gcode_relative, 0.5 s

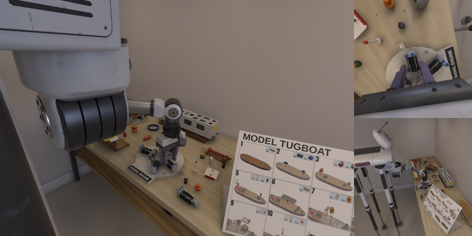R 581 81 52, 1 -1 -100, -98 22 -1, 36. Base. Camera 121 -256 501, 75 52 -41, 60 -80 8

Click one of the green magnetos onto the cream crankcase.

G91 G1 X-11.1 Y35.7 Z61.3 A-3.2 B1.1 C-22.7 S38.8
